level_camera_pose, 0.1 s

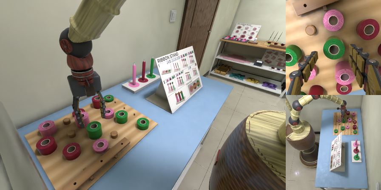R -178 376 393, 0 100 0, -84 0 -55, 70. Base. Camera 1262, 3 55 83, 100 -5 0
R455594348500600500416500445070 B500500500

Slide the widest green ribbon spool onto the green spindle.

R455596348501600500416500445070
